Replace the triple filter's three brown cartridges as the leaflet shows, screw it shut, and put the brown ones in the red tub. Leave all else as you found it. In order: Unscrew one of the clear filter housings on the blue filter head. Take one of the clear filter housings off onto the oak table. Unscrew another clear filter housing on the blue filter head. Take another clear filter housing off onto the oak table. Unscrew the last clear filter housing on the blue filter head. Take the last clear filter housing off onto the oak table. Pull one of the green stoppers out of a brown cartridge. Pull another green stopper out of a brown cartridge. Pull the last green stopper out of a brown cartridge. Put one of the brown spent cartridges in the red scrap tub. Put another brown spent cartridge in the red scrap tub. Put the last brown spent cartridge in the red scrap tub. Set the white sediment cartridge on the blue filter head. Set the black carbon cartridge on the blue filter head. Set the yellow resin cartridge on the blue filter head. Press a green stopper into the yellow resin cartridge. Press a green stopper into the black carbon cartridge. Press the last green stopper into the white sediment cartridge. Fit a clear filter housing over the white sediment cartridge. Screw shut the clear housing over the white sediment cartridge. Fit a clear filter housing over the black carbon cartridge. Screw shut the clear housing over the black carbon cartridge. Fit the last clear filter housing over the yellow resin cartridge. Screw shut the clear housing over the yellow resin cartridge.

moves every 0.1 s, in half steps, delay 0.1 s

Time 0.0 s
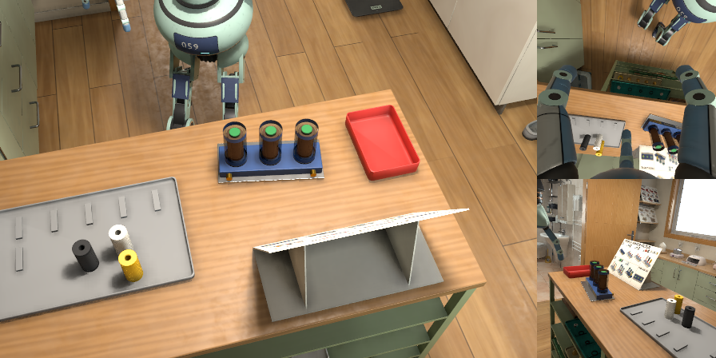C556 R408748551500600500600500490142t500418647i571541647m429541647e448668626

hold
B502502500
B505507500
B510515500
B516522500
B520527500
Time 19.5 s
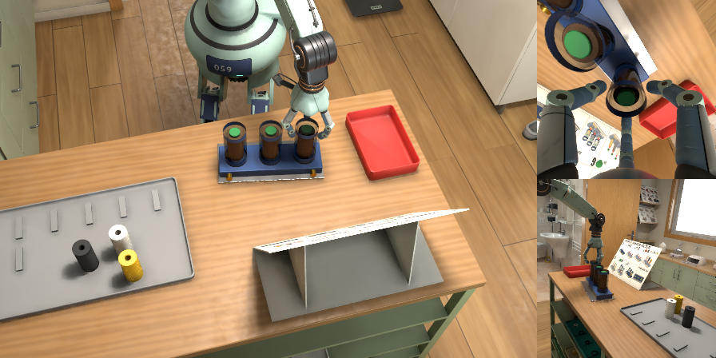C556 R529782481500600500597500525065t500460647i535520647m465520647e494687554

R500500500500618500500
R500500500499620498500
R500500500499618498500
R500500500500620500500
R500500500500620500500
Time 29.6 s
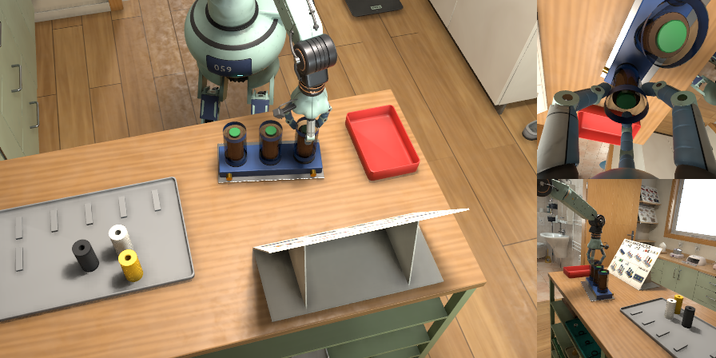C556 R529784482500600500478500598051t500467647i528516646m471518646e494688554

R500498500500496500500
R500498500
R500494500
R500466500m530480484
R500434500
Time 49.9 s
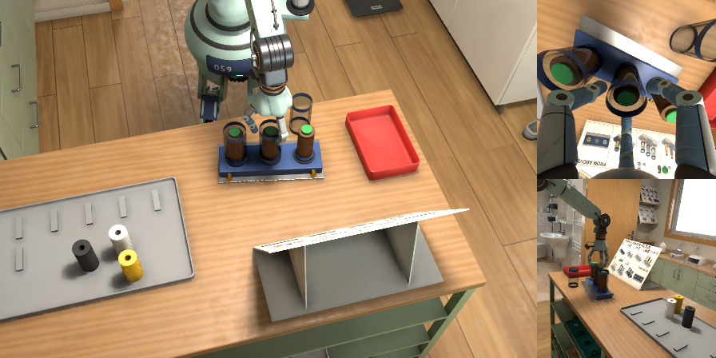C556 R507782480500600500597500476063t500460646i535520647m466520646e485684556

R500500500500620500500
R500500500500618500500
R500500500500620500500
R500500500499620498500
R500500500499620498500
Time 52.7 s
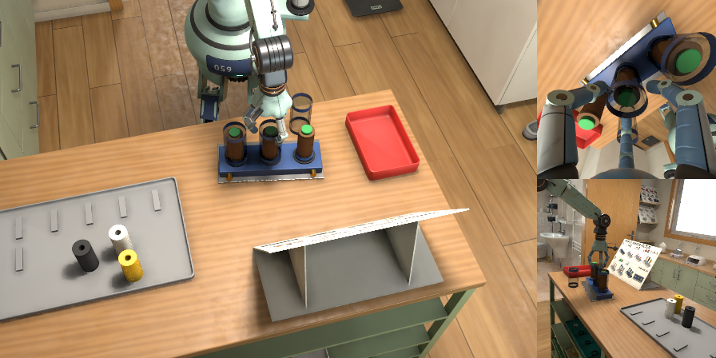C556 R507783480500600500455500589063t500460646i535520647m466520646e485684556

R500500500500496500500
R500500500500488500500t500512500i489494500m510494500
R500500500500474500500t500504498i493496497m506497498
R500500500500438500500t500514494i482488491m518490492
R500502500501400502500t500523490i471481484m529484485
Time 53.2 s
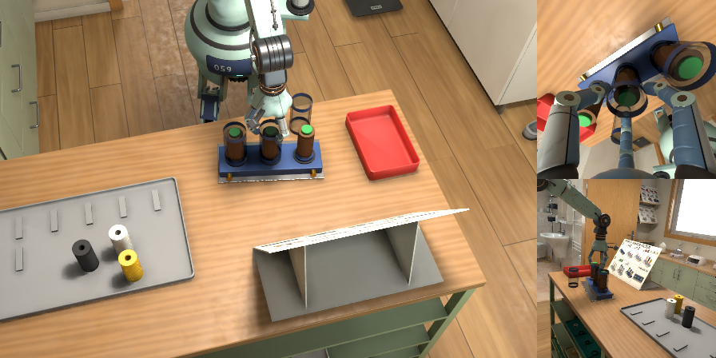C556 R507783480500600500434500575052t500466647i529518647m470517647e485684556

R500500500500384500500t500526489i469480483m532483483
R500498500500382500500
R500498500500382500500
R500498500500380500500
R499498498500382500500
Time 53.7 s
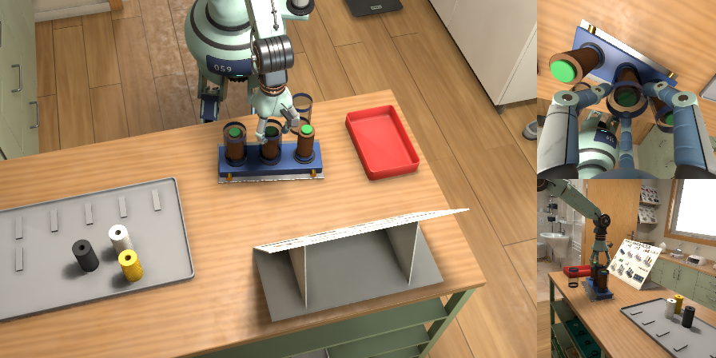C556 R507783480500600500403500475051t500467646i529518647m471516646e485684556

R499498498500380500500
R499498498500380500500
R499498498500382500500
R499498498500380500500
R501498497500378500500
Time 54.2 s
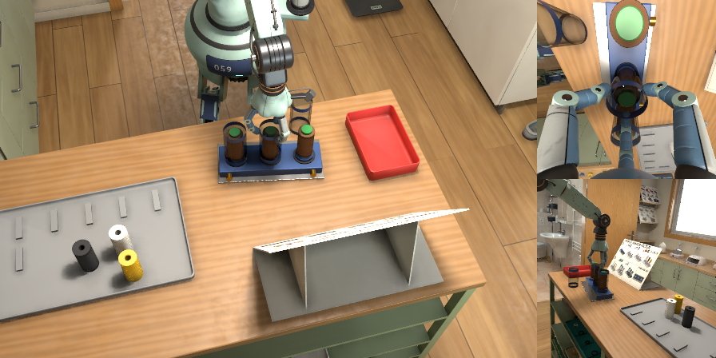C556 R506783480500600500480500402051t500467646i529518647m471516646e485684556

R501498497500380500500i471479484m531485484
R501498497500382500500
R501498497500380500500
R502498499500380500500
R502498499500382500500
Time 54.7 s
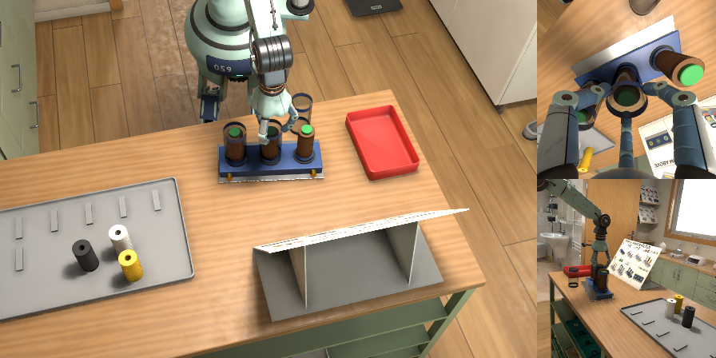C556 R506783480500600500579500439051t500467646i529517647m471516646e485684556

R502498499500380500500
R502498499498378501500
R502498499498380501500
R502498499501382502500
R502498499501382502500
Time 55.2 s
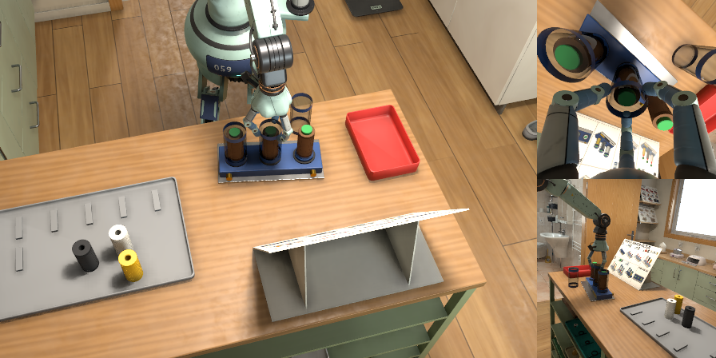C556 R506783480500600500589500545051t500467646i530517647m472517646e485684556

R501498502500380500500
R501498502500382500500
R500498500500382500500
R500498500500388500500
R500498500500430500500
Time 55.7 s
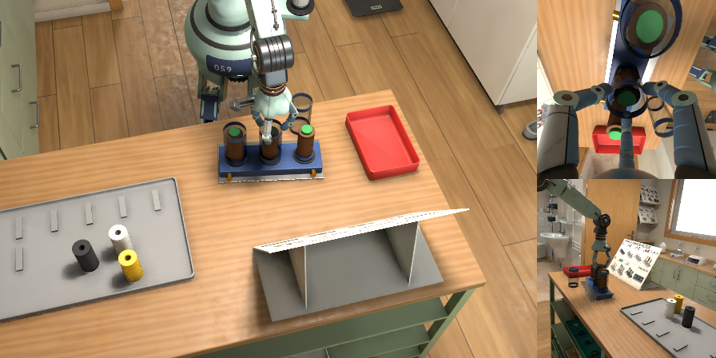C556 R507782480500600500500500600051t500467646i530517647m472517646e485684556

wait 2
R500498500500500500500
Rt500519493i476484489m523487490
R500498500500502500500t500507498i491494497m508495497
R500498500500504500500t500499500i501500500m499500500
R498498501500512500500t500497500i502502500m497501500
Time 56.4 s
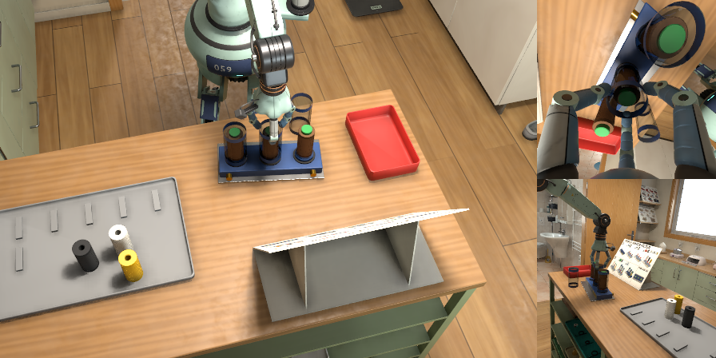C556 R507782480500600500491500600052t500467646i531517647m471517646e485684556

R498498501500526500500t500495500i504502500m496502500
R500498500499560498500t500495500i504503500m495502500
R500500500499594498500t500496500i503502500
R500502500500610500500t500498500i501501500
R500500500500614500500
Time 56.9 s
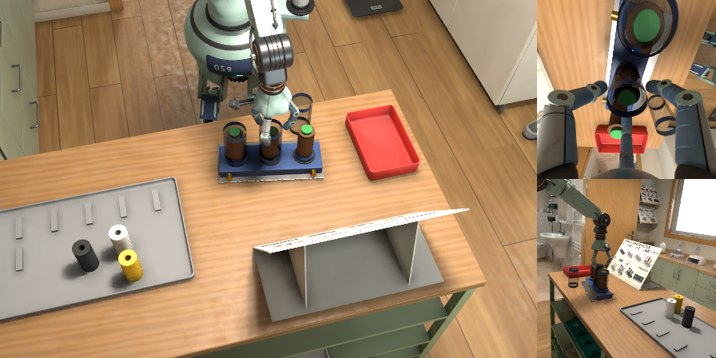C556 R506782480500600500544500590064t500460646i535520647m466520646e485684556

R500500500500612500500
R500500500500614500500
R500502500500614500500
R500506500500608500500
R500512500500572500500
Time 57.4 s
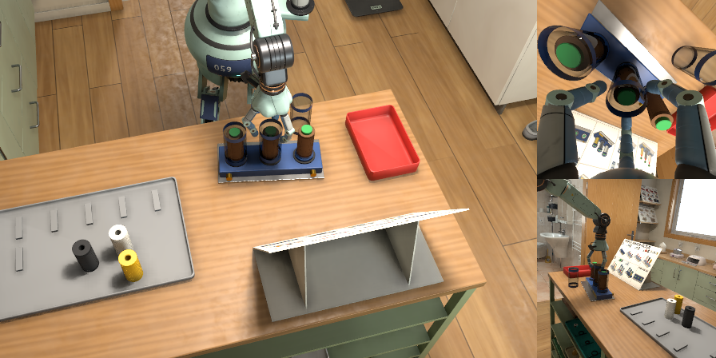C556 R506782480500600500600500506064t500460646i535520647m465520646e485684556

R500516500500538500500
R500512500
hold
R500500500500500500500
hold
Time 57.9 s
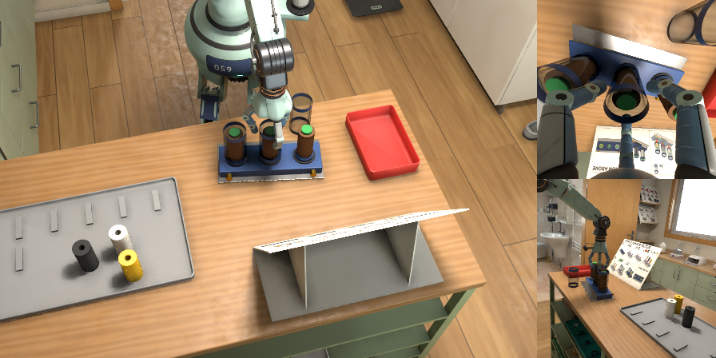C556 R507785480500600500598500480064t500460646i535520647m465520646e485685555

Rt500506500i494497499m505497500
R500500500499498498500t500512500i489494499m510494500
R500500500499496498500i489494500
R500500500500488500500t500499500i497498500m510494500
R500500500500474500500t500505498i494495498m506497498
R500500500500438500500t500516494i482488492m518490492
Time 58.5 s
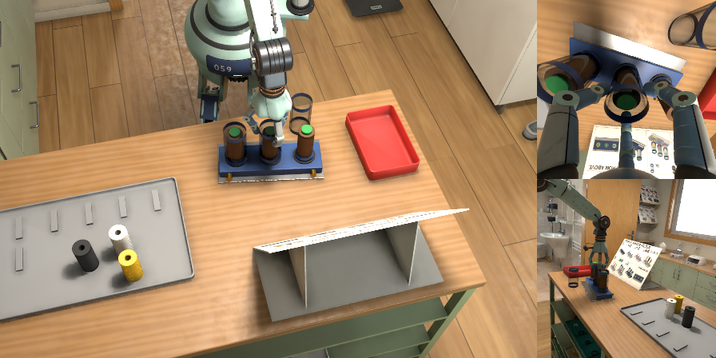C556 R507785480500600500600500490054t500464647i530518647m470516647e485685555

R500500500500402500500t500526490i471482485m528485485
R500500500501384502500t500527489i469481483m531484484
R500498500501382502500
R500498500500384500500
R500498500500382500500t500525490
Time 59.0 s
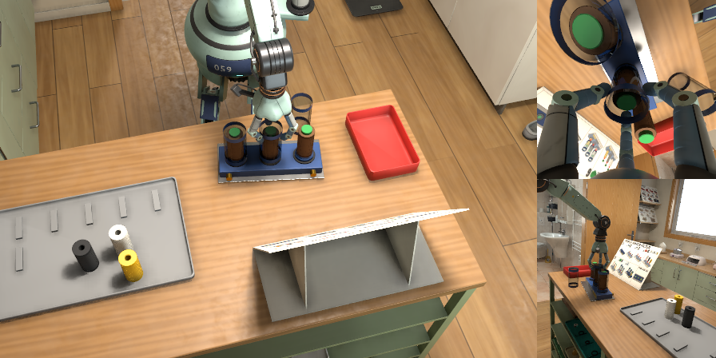C556 R507785480500600500561500580051t500467646i529517646m471516646e485685555

R500494500500382500500
R500492500500390500500
R500494500500430500500
hold
hold
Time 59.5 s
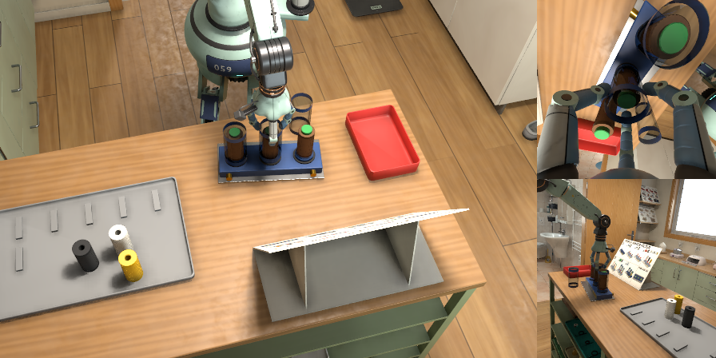C556 R507784480500600500490500599051t500467646i530517646m472516646e485685555

hold
R500466500
R500430500
R499400503
R499390503500504500500
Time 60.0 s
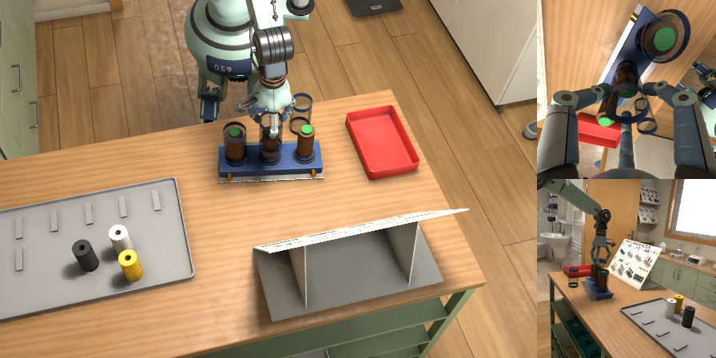C556 R507771480500600500490500600051t500467646i530517646m472516646e484682560

R500404500500532500500
R499430504500564500500
R498460520500588500500
R498480537500602500500
R497500547502610499500
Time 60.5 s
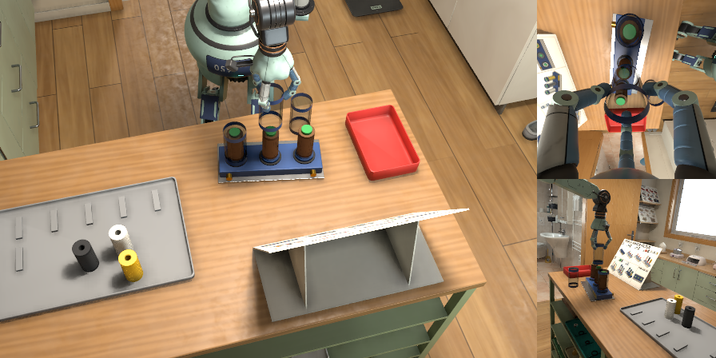C556 R506754484500600499551501586051t500467646i530517646m472516646e482678567

R497516547502610499500
R498526545500610500500
R498528543500608500500
R497532541502608499500
R497534541501610497500
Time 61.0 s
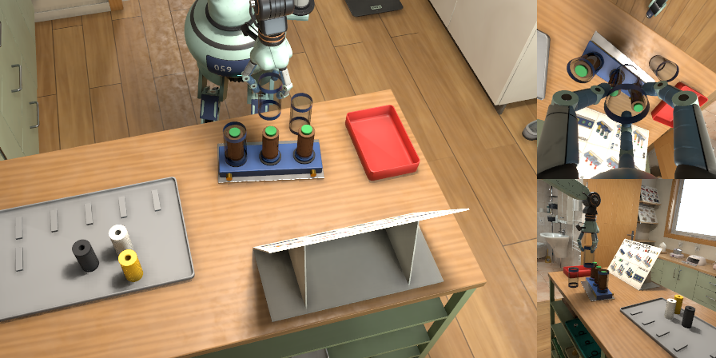C556 R505761496500600500600500501051t500467646i530517646m472516646e480674576

R496536539500610500500
R498536537500610500500
R499538534500610500500
R497540535500610500500
R498544530501610497500
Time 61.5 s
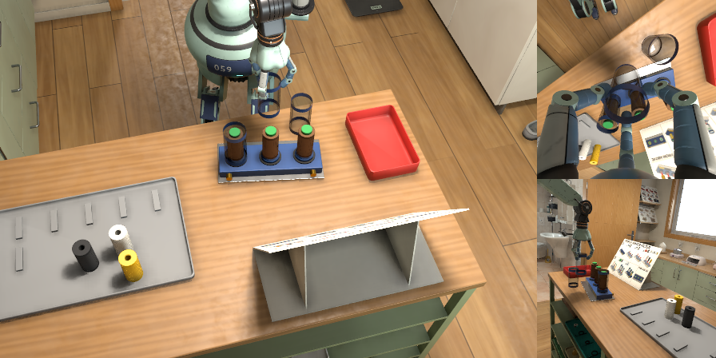C556 R505772506500600500552500414051t500467646i530517646m472516646e479672581

R498546526499610498500
R498548520500612500500
R500550513500612500500
R499552504499610498500
R499552503499606498500
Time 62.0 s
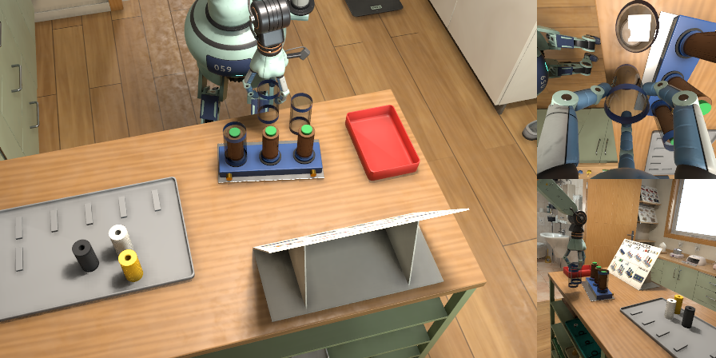C556 R505785511500600500452500412051t500467646i530517646m472516646e480673578

R498552501500586500500
R500550500500564500500
R502538499500534500500
R500524500
hold
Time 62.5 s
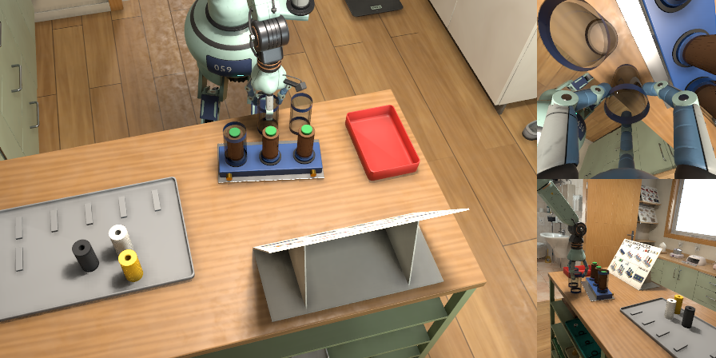C556 R505796511500600500416500445051t500467646i530517646m472516646e482676571

R500504500
hold
Rt500524491i469483484m530484484
Rt500519493i475487489m524487489
Rt500506499i491495498m509495498
R500502500t500499500i501500500m499500500
Rt500497500i503501500m497501500
R500496500t500495500i504502500m496502500
R500468500t500494500i505503500m494504500
R500436500500506500500m495503500
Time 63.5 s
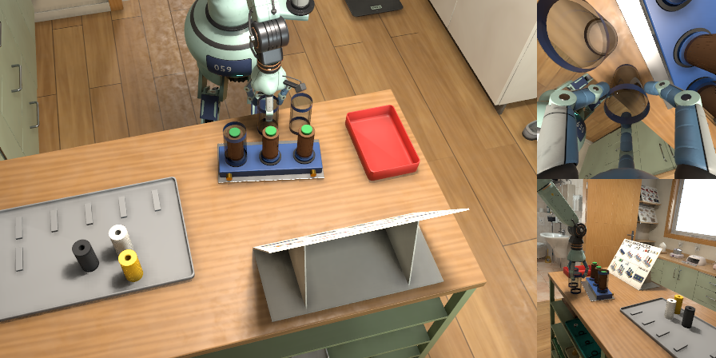C556 R505795511500600500417500445059t500463646i533519647m468518646e481675573

R496414495500544500500i502501500m497502500
R489404485500584500500
R475412464500604500500
R464430443500604500500
R453454425500606500500
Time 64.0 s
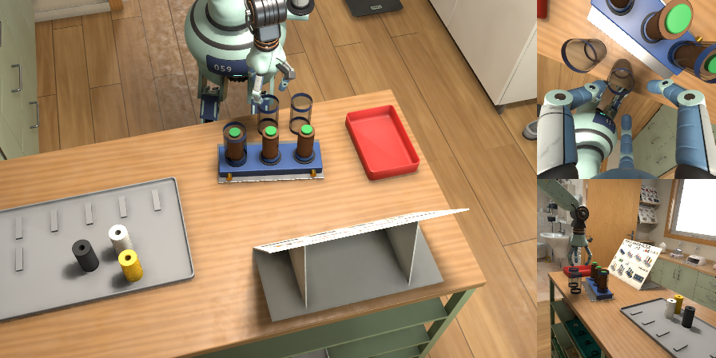C556 R501773506500600500400500504066t500459646i536520646m465520646e478672580

R448480414500606500500
R444502411500606500500
R445518413500604500500
R457528428500588500500
R468532450498568501500
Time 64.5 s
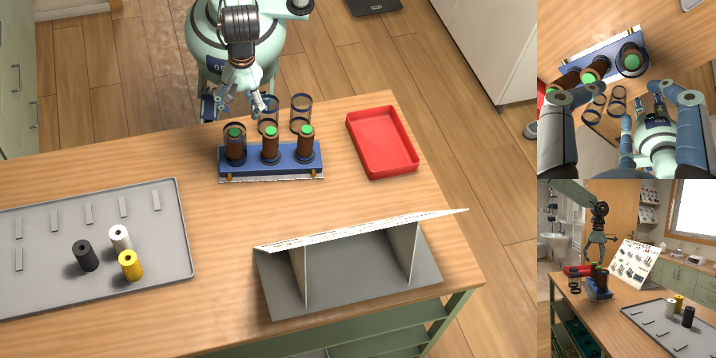C556 R487771483501600501447500585066t500459646i536520646m465520646e477680563

R483522474499540503500
hold
hold
hold
R501510497498504501500
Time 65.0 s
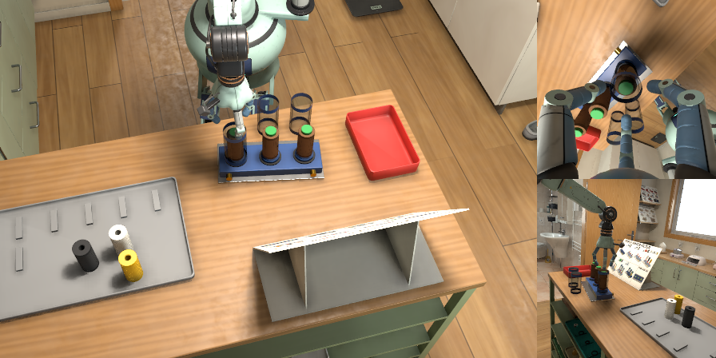C556 R484774478500600500469500595066t500459646i536520646m465520646e477682559

R501522497498506501500
R501534497500506500500
R502536499
R500532500
R500522500
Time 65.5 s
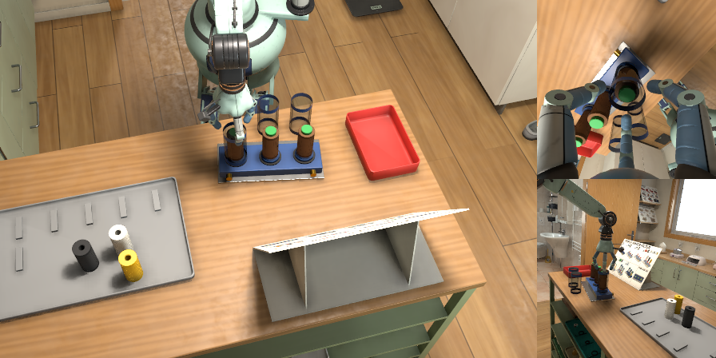C556 R484781478500600500473500596066t500459646i536520646m465520646e477683557

R500510500
hold
R500500500
hold
Rt500505500i495497500m505497500
Rt500511500i490494500m510494500
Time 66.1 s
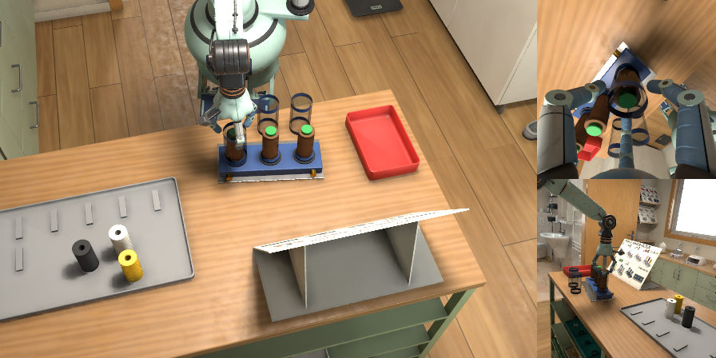C556 R484783478500600500473500596065t500460646i535520647m465520646e477684556

R500500500500498500500t500511500i490494500m510494500
R500500500500494500500t500511500i490494500m507496500
R500500500500492500500t500503499i494497498m506497498
R500502500500486500500t500513495i482490492m519490492
R500502500500470500500t500522490i472483485m530484485
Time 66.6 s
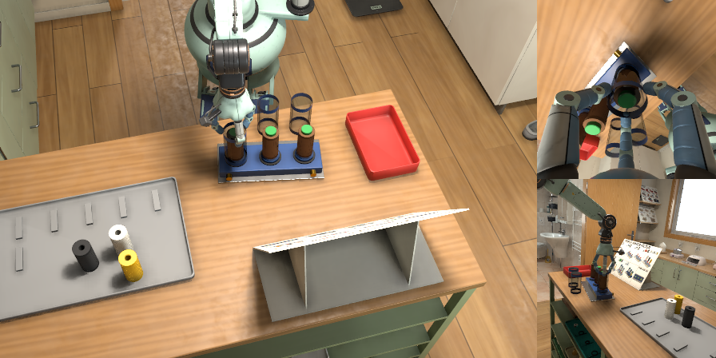C556 R484783478500600500466500594052t500467647i529517647m469517647e477684556

R500500500500434500500t500525489i469481483m533483483
R500500500500400500500
R500498500500386500500
R500498500500382500500
R498498501500380500500
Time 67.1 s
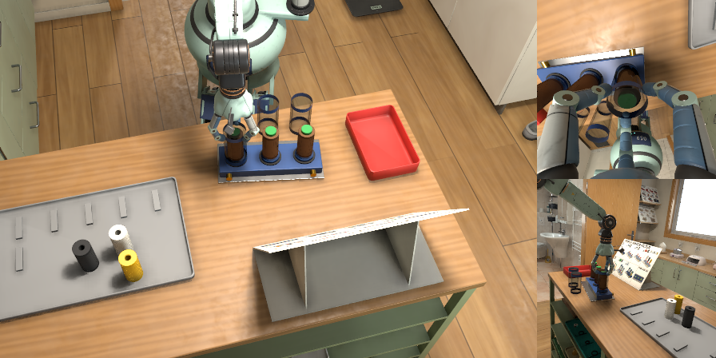C556 R484784478500600500406500535051t500468646i529517646m470516646e477684556

R497498499500382500500
R497498499500380500500
R497498499500380500500
R497498499500382500500m533485484
R499498498500382500500
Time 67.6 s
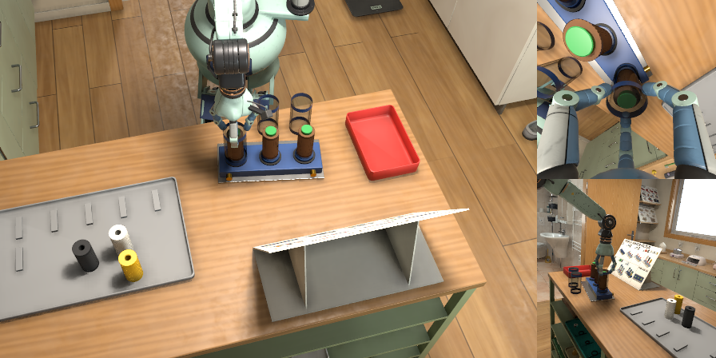C556 R484783478500600500428500431051t500468646i529516646m470516646e477684556

R499498496498382501500
R499498496498382501500
R499498496500382500500
R499498496500380500500
R501498496498380501500
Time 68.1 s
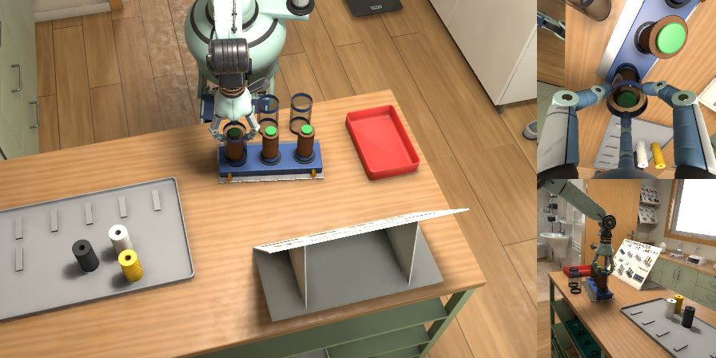C556 R484783478501600500529500404051t500468646i530516646m470516646e477683557

R501498496498382501500
R501498496501382502500
R501498497501382502500
R501498497498380501500i468484484
R501498497500382500500
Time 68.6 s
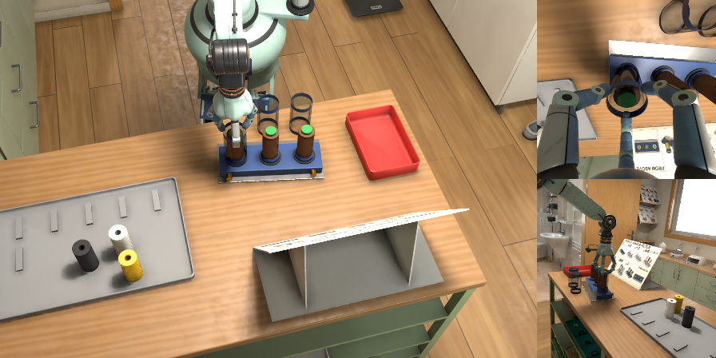C556 R484783478500600500599500484050t500468646i530516646m471517646e477683557

R501498497500382500500
R501498497500382500500
R502498499498380501500
R502498499498380501500
R502498499500382500500
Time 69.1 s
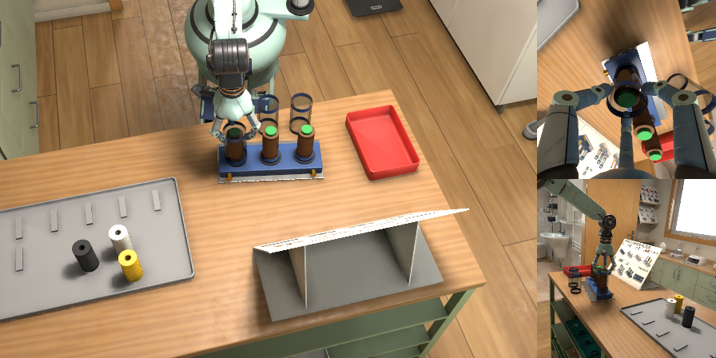C556 R484783478500600500558500582050t500468646i530516646m471517646e477683557

R502498499500392500500
R500498500500432500500
R500498500500474500500
hold
hold
